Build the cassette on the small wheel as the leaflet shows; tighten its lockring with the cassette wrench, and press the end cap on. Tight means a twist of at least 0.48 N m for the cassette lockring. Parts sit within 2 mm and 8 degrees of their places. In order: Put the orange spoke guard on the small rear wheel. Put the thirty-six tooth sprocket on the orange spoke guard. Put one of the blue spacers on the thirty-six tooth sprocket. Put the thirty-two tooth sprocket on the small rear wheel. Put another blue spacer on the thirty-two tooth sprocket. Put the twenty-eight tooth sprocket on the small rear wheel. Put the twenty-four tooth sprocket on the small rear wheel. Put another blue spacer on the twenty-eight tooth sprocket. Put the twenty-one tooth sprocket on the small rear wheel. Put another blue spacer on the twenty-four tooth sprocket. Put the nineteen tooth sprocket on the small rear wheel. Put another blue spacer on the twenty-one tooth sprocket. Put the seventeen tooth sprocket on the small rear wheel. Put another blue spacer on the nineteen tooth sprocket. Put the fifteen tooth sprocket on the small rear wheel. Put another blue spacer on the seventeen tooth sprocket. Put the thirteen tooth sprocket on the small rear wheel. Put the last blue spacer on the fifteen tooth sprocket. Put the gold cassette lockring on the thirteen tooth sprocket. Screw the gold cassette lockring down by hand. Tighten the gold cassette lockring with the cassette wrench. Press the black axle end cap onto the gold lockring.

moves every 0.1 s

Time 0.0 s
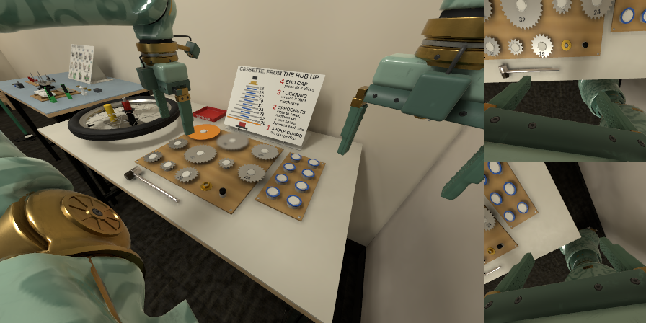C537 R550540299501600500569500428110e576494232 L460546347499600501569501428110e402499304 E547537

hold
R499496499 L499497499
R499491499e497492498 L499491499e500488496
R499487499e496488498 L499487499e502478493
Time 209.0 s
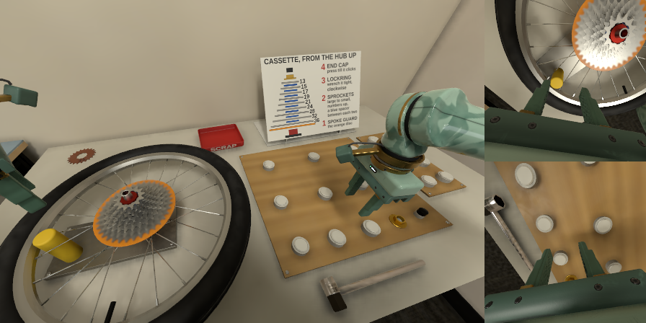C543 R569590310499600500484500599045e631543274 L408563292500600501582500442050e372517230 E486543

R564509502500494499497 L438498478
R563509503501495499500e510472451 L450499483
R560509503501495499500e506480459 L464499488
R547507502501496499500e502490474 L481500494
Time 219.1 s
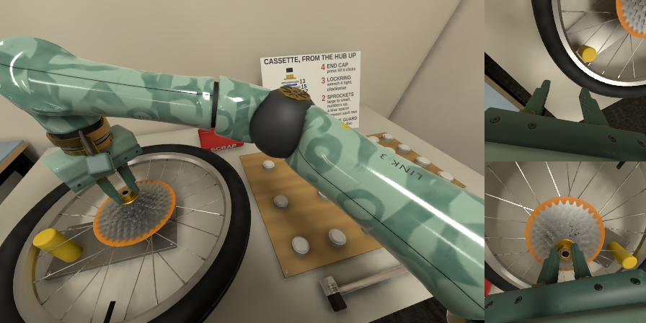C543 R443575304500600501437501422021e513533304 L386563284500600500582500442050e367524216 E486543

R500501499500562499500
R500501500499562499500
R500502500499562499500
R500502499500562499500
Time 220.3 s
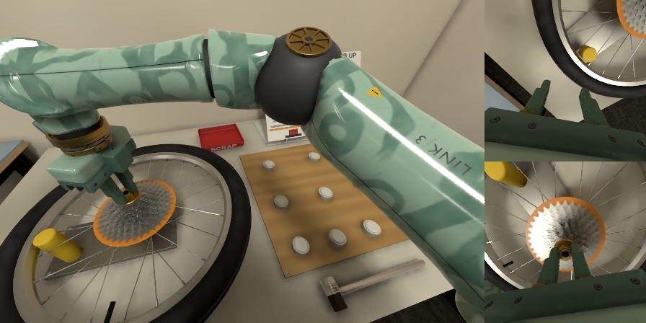C543 R443575305501600501523499597021e515518301 L386563284500600500582500442050e367524216 E486543

R500502499499562500500e499501500
R500502499499562500500e499501500
R500502498499562500500e500503501
R500502498499562500500e499503501
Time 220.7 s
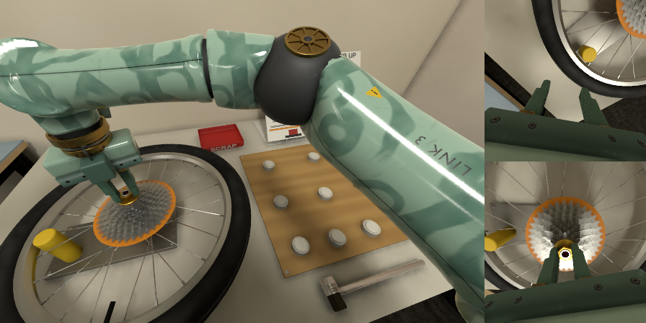C543 R443575305501600501591499542021e514518301 L386563284500600500582500442050e367524216 E486543

R500502498499562500500e499503501
R500502498499562500500
R500502498500561500500
R500502498500557500500
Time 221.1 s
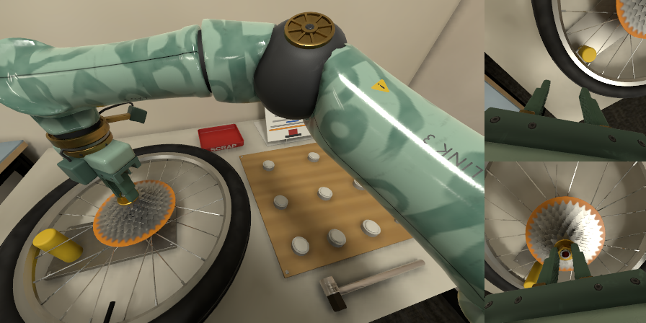C543 R443575305501600501590500456021e514515299 L386563284500600500582500442050e367524216 E486543

R500502498500537500500
R500502498500514500514
R500501498
R500499499500496500500
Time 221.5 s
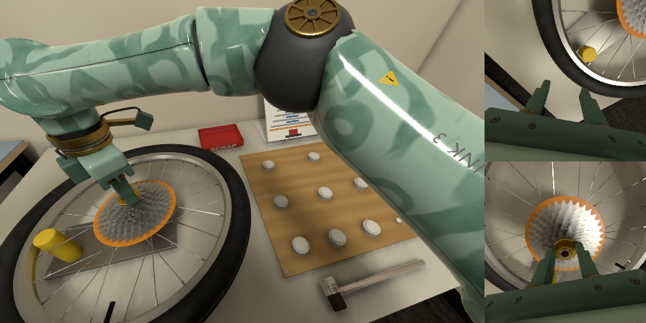C543 R443575305501600501578500437035e514512298 L386563284500600500582500442050e367524216 E486543

R500499499499475500500
R500499499500452500500
R500499500500440500500
R500499500500438500500
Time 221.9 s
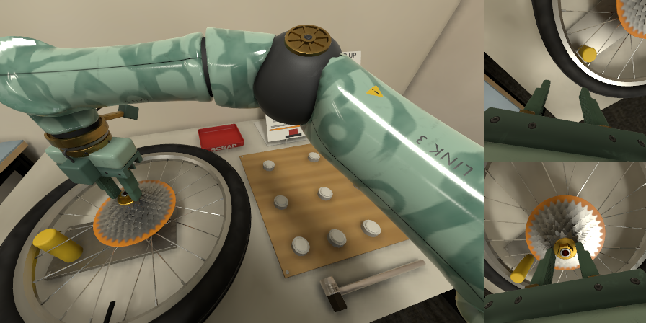C543 R443575304501600500600499500035e514517300 L386563284500600500582500442050e367524216 E486543

R501500500500438500500
R501500499500438501500
R501499500500439500500
R500499500500439500500
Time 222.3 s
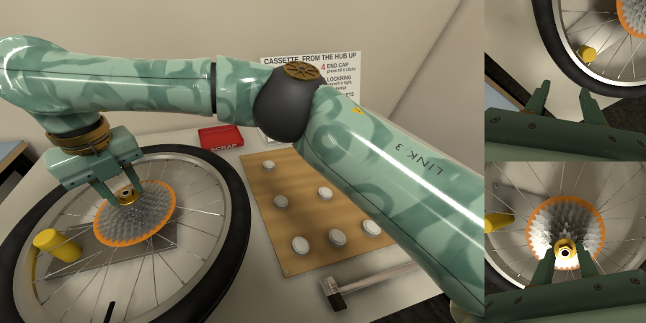C543 R443575305501600500562499578035e514526303 L386563284500600500582500442050e367524216 E486543

R500500500500438500500
R500500499500438500500
R501500499501439500500
R501500500501439501500
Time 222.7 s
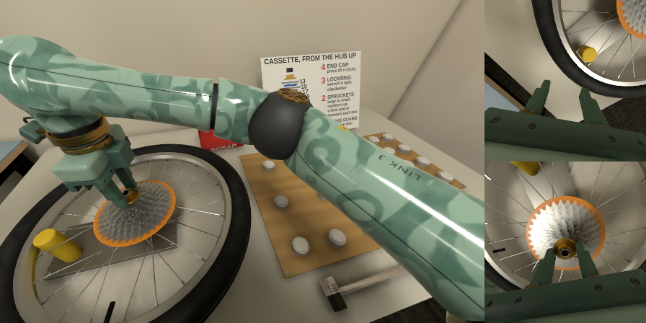C543 R443575304501600501477500597035e513533303 L386563284500600500582500442050e367524216 E486543

R500500500500438501500
R500500500500438500500e496512498
R500500500501439500500e498505499
R501499499501439500500e500501500
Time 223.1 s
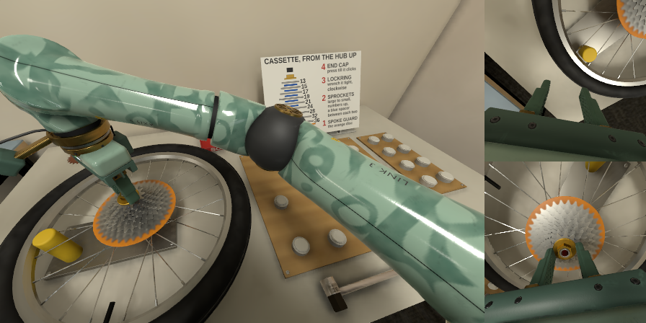C543 R443575304501600501410501543035e512538303 L386562283500600500582500442050e368524216 E486543

R501499499500438500500e499500499
R500499499500438500500e500500499
R500500500500438501500e500501500
R500500500500438501500e501501501
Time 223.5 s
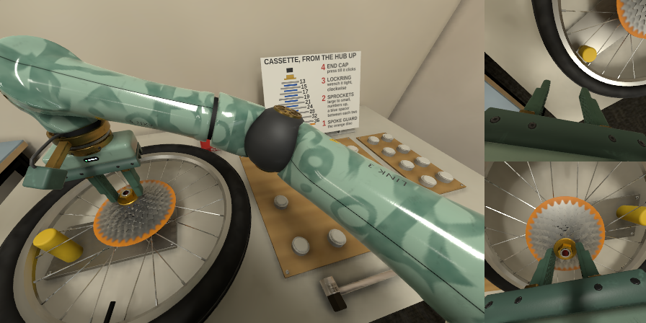C543 R443575305501600500410501456035e512539303 L386563284500600500582500442050e367524216 E486543

R500499500500438501500e501499501
R500499499501439500500e500499500
R501499499501439500500e500500500
R501500499500438500500e500501500
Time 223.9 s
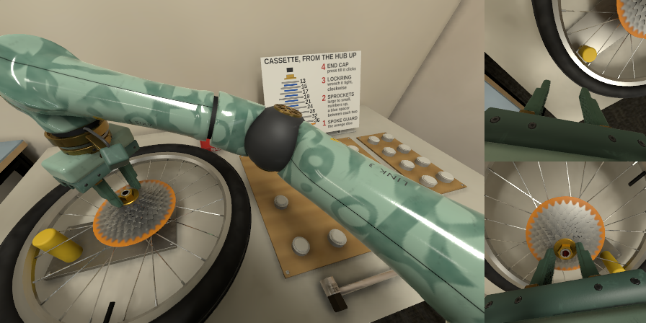C543 R443575304501600501478501402035e512538303 L386562283500600500582500442050e367524216 E486543

R500500500499438501500e500501500
R500499500500438501500
R500499499500438501500
R501500499500442500500
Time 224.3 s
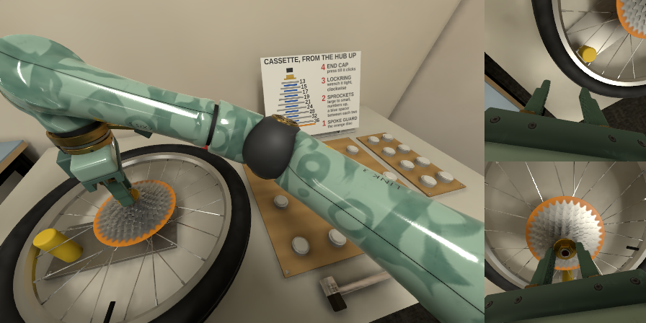C543 R443575304500600500554500416035e511542302 L386563284500600500582500442050e367524216 E486543

R501500500500463500500
hold
hold
hold
R500500500
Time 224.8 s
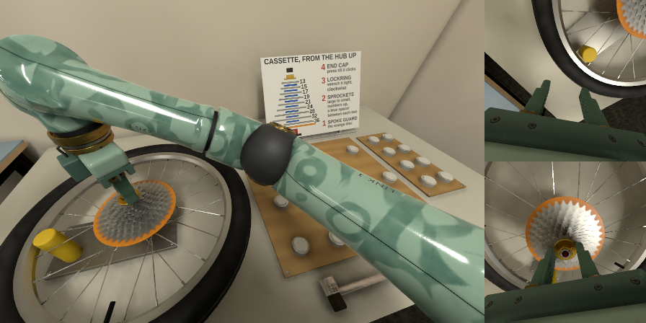C543 R443575304501600500578500437035e510545302 L386563284500600500582500442050e367524216 E486543

R500500500500500500480
hold
hold
hold
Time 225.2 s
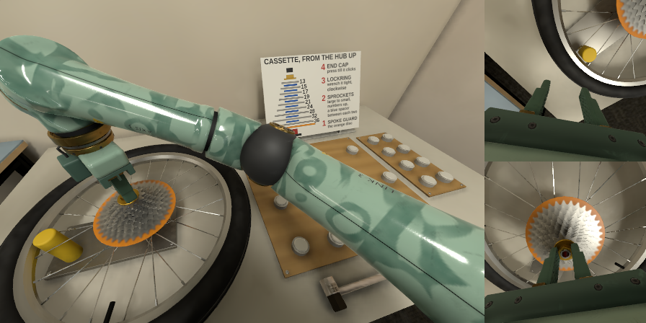C543 R443575304501600500578500438021e510545301 L386563284500600500582500442050e367524216 E486543

R500499499500504500500
R500500499500525500492
R500500499500547500500
R500500499500558499500
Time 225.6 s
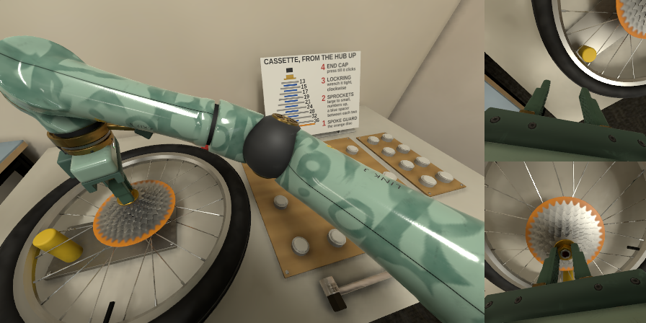C543 R443575304501600500543500410021e511542303 L386563284499600500582500442050e367524216 E486543

R500500500500558499500
R500500500500545500500
R500500500500530500500
R500500500500522500500
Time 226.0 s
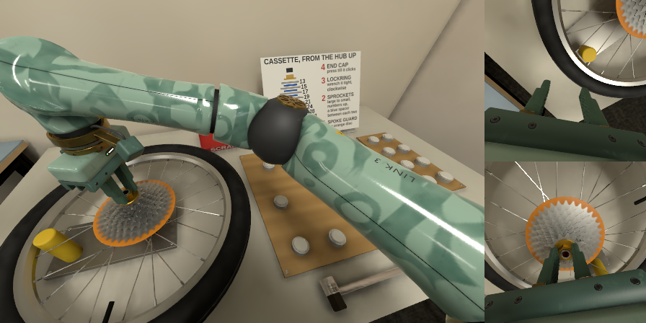C543 R443575304501600500486501401021e513536304 L386563284500600500582500442050e367524216 E486543

R500500500500520500500
R500500500500520500500
R500500500500523500500
R500500500500536500500
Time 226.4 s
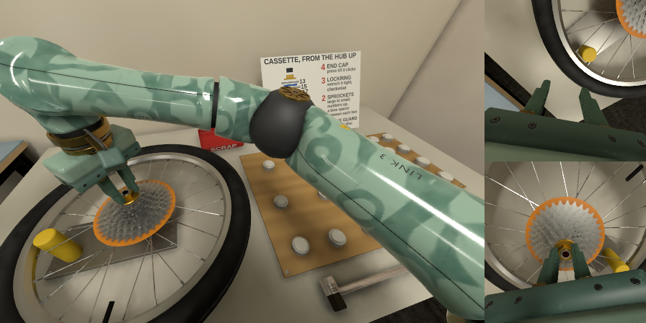C543 R443575304501600501460501408021e513533304 L386563284500600500582500442050e367524216 E486543

R500500499500551500500
R500500499500559499500
R500501499500560499500
R500501500499560500500
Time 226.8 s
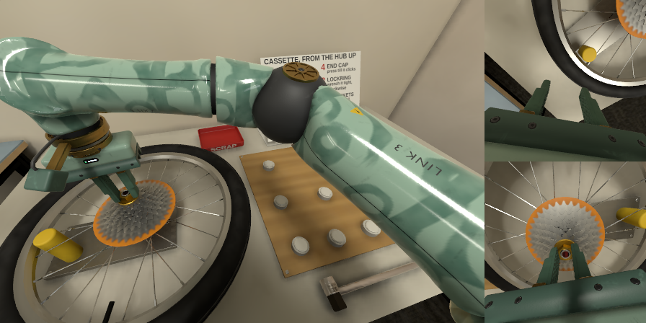C543 R443575304501600501403501474021e514526303 L386563284500600500582500442050e367524216 E486543

R500501500499561500500
R500501500500561499500e499478492
R500501500500561499500e499485494
R500501500500561499500e498496497
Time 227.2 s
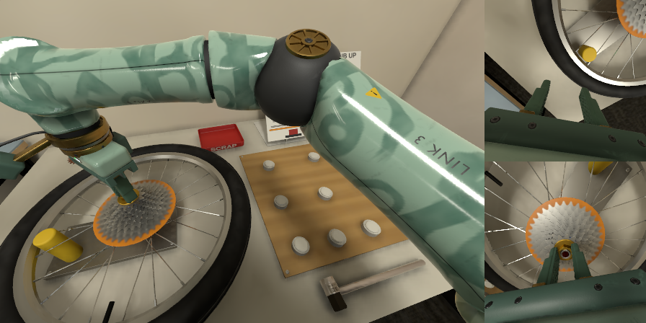C543 R443575304501600501419500559021e514518301 L386562283500600500582500442050e367524216 E486543

R501501500500558499500e499500499
R501501500500544500500e500502501
R501501500499530500500
R501501500499522500500
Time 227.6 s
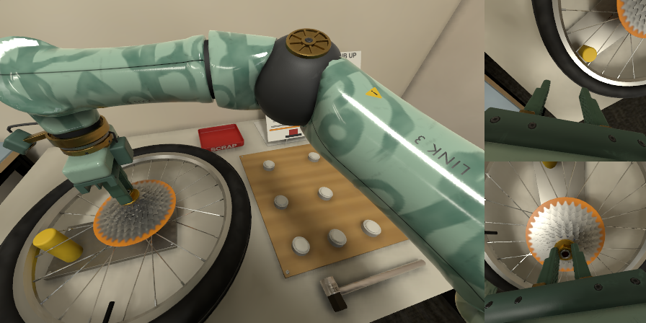C543 R443575305500600501465500594021e515518301 L386563283500600500582500442050e367524216 E486543

R501501499500520499500e499503500
R501501499500520499500
R501501499499522500500
R501501499500536500500e499500500
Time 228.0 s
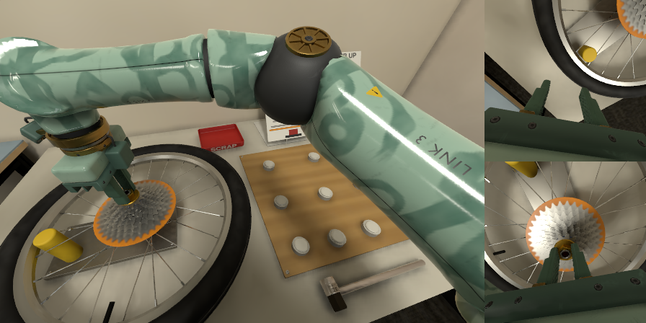C543 R443575305500600501497499600021e514518301 L386563284500600500582500442050e367524216 E486543

R501501499500551500500e500502501
R501501499499559500500e499502501
R501501499499560500500e499500500
R501501499499560500500e500502501
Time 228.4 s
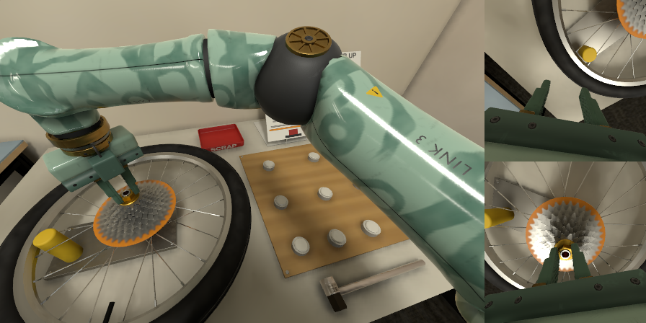C543 R443575305501600501573499569021e514518301 L386563284500600500582500442050e367524216 E486543

R500501498499559500500e499501500
R500501498499550500500e500503501
R500501498499539500500
R500501498500524500500
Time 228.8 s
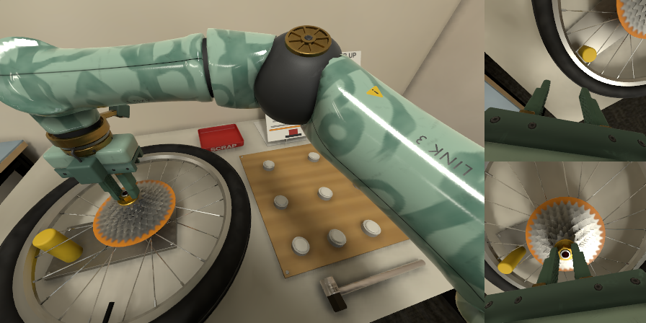C543 R443575305501600501600499509021e514518300 L386563284500600500582500442050e367524216 E486543

R500501498500512500500e500503501
R500501498499506500500
R500501498499505500500
R500501498500505500500
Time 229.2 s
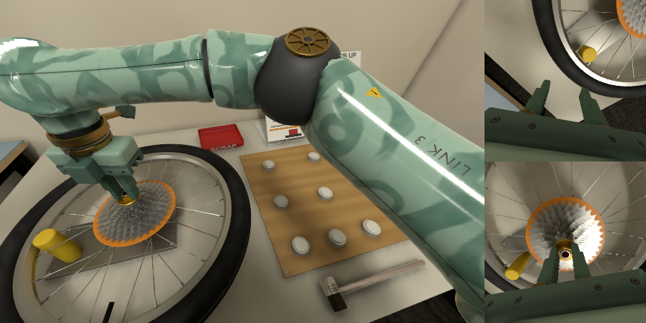C543 R443575305501600501600499498021e514518301 L386563284500600500582500442050e367524216 E486543

R500501498500504500500e501505502
R500501498500503500500
R500501498499501500514
R500500498
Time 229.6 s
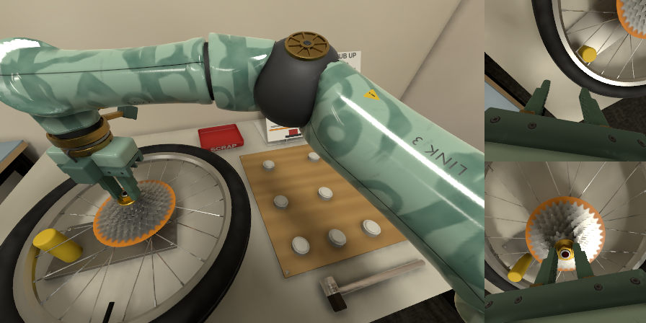C543 R443576305501600500600499494035e514519301 L386563284500600500582500442050e367524216 E486543

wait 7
R501499499
hold
hold
hold
R500497499 L500497499
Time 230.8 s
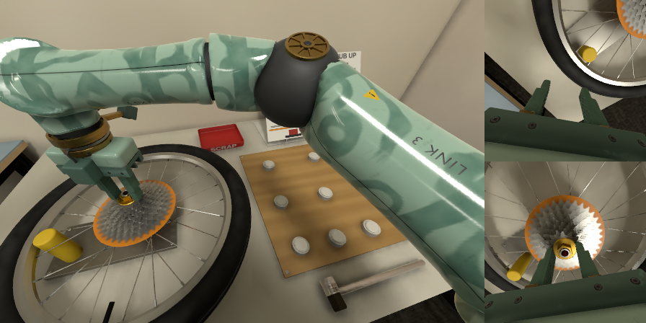C543 R443575304501600500600499495035e514519301 L386563284500600500582500442050e367524216 E486543

R501490498501500500500e501491497 L501491499e500496500
R501482498e501484493 L501482499e501490500
R501475498e500480491 L501475498501500500500e502483499
R500476498e500482491 L501475498e502482499
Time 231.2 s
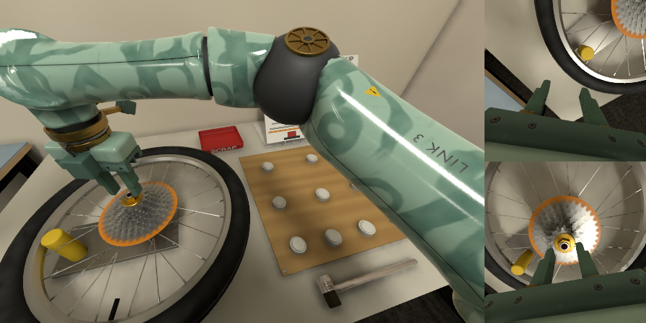C543 R442573306501600501600499495035e514518301 L385561286500600501582501442050e367525218 E486543

R500477500e500482492 L501477499e502481500
R500479501e500483492 L501480500e502481499
R500479500e500483492 L500479500e502480499
R500479499e499483492 L500478500e502480499
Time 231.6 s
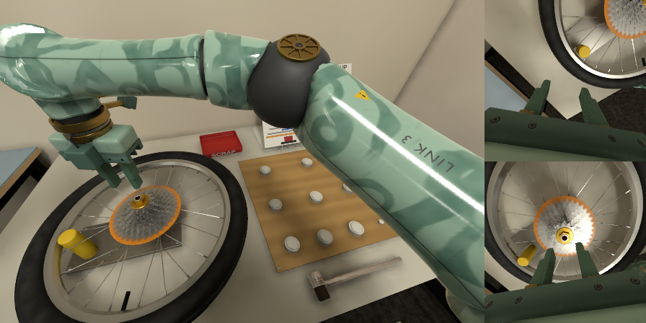C543 R441573310501600501600499495035e513518301 L384561289500600501582501442050e367524222 E486543

R500479500e499483493 L500478500e502478500
R500481500e499485493 L501481500e502481501
R500483500e499487494 L501484500e502481501
R500488501e499491495 L500488501499500500500e502484500
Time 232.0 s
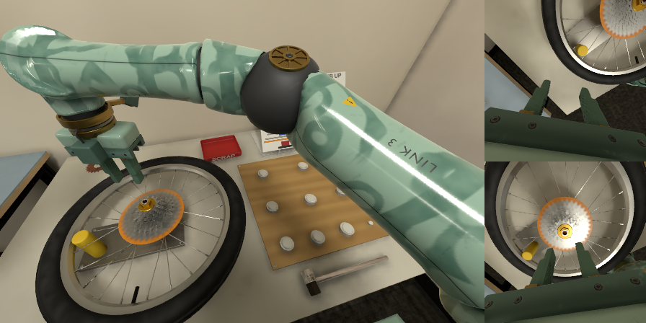C543 R440574314501600501600499495035e511521302 L383561293500600501582501442050e367525226 E486543

Re500498498 Le501493501
L500499501
L500501500
hold
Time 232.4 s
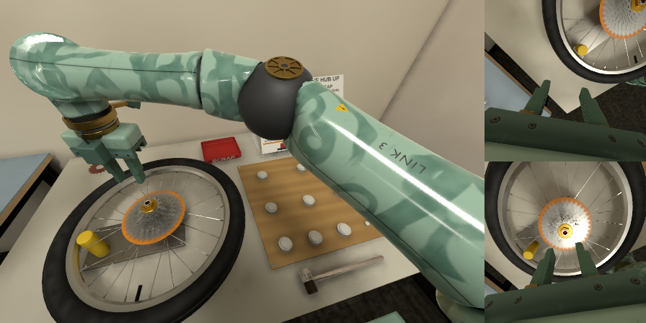C543 R440576315501600501600499495035e510524302 L383563295500600499582500442050e368527227 E486543

R501499499
R501503499500499500503
R501516500500494500500
R503529500501488500504
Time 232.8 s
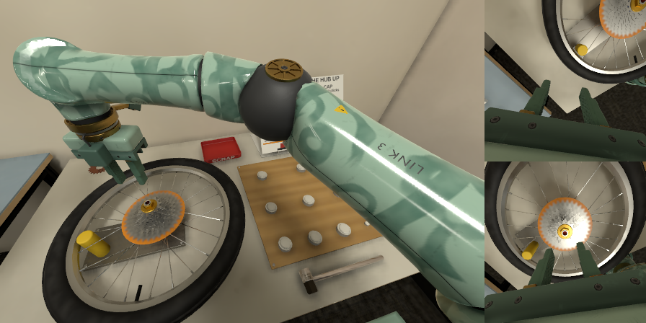C543 R440578316501600501600499498038e510526303 L383563295500600500582500442050e367527228 E486543

R515534501502483500500
R531531502503480499503
R550522504503478499500
R562514504502477499504
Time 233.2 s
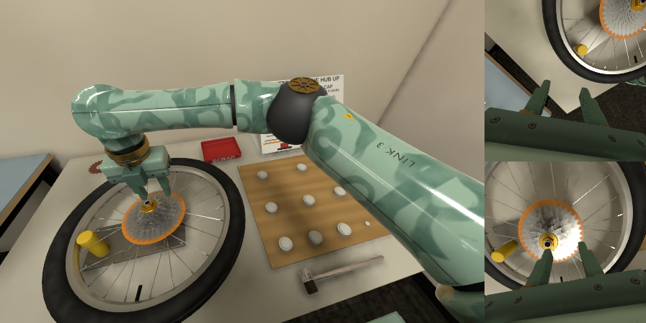C543 R452591317502600505596497526044e523533313 L383563295500600500582500442050e368527227 E486543

R568512504502476498500
R568515505503475498504
R567517505503476498500
R567518505502476497504
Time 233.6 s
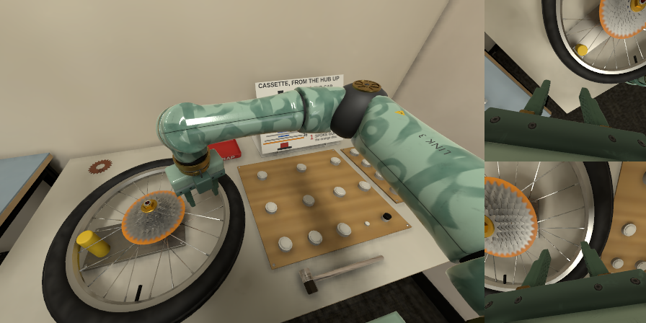C543 R479598319500600509581494558052e551538322 L383563295500600500582500442050e367527227 E486543

R567518504502476497500e566521499
R567518504503476498503e568523492
R567518505503476498500e569522485
R567519505503476497504e568521478
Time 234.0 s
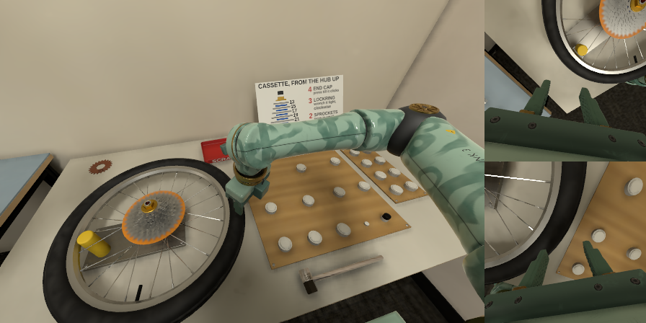C543 R503605321499599512560491580059e579547320 L382563295500600500582500442050e367527228 E486543

R567520505503477497500
R566521505503477498504
R566521505503476498500
R566521505503476497503
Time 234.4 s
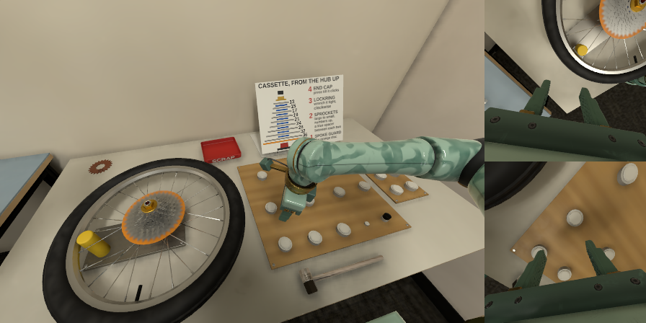C543 R531613323496599515529487595067e608554304 L383563295500600500582500442050e367527227 E486543

R565521504503476497500
R565521504503476498504
R564520504503476498500
R560518504503478498500
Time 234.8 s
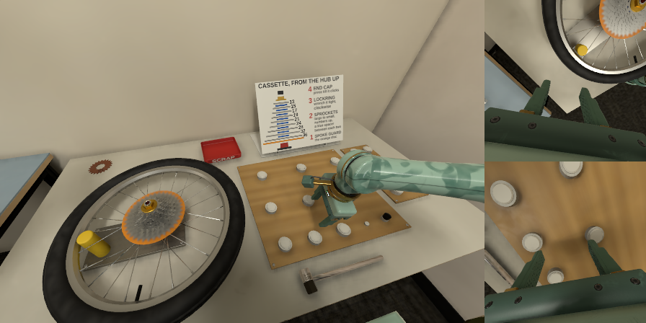C543 R561623325493598517490483598074e627550283 L383563295500600500582500442050e367527228 E486543

R547514503503483499500
R532510502502488499500
R516505500501493499500
R505501500
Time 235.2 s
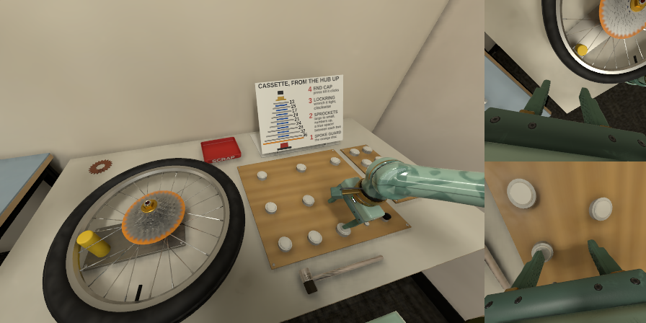C543 R576628326491598517472481594074e632546274 L383563295500600500582500442050e367527228 E486543

hold
hold
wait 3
R499500500
hold
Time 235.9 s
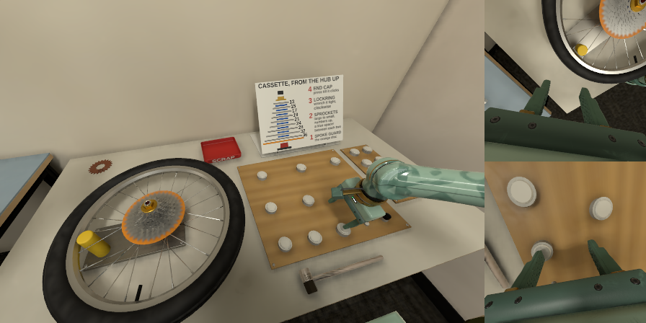C543 R576628326491598517472481594074e632546274 L383563295500600500582500442050e367527228 E486543

hold
hold
B498502500
B492508500
B483515500
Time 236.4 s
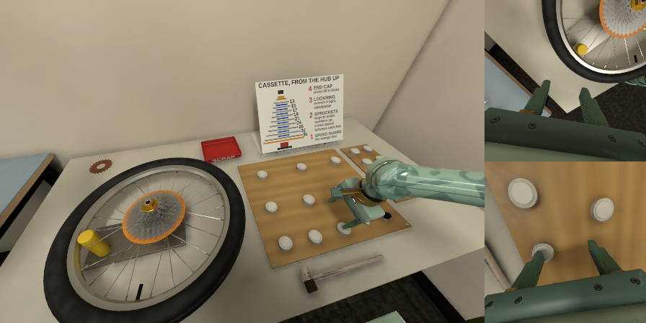C543 R576628326491598517472481594074e631546272 L382563295499600500582500442050e366527226 E486543

B476521500
B470526500
L500499499 B465530500
B462532500
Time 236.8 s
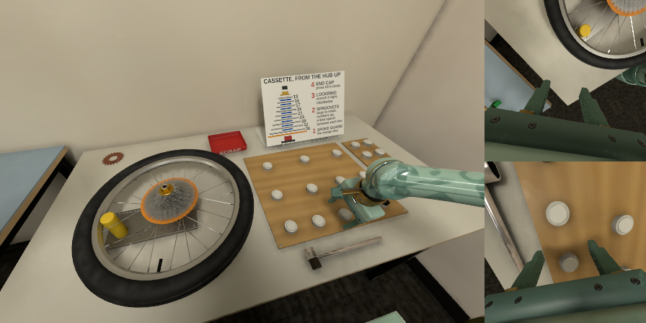C543 R576628326491598517472481594074e632546273 L383563295500600500582500442050e367527227 E486543

B462532500
B464531500
B468527500
B474522500
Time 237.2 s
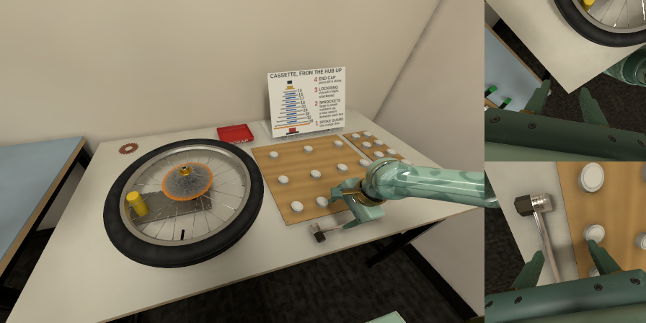C543 R576628326491598518472481594074e632546274 L383563295500600500582500442050e368527228 E486543

R501500501 B481516500
B489510500
hold
hold
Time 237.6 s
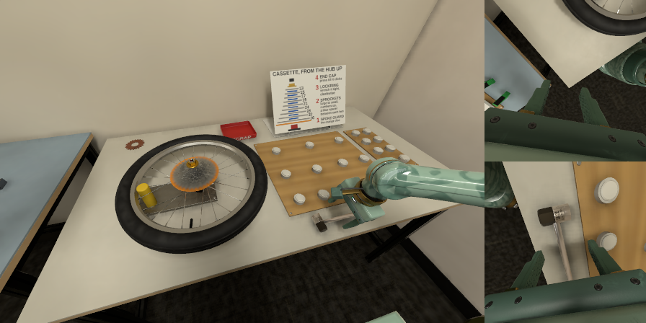C543 R576628326491598518472480594074e632546274 L383563295500600500582500442050e368527228 E486543

hold
hold
hold
hold
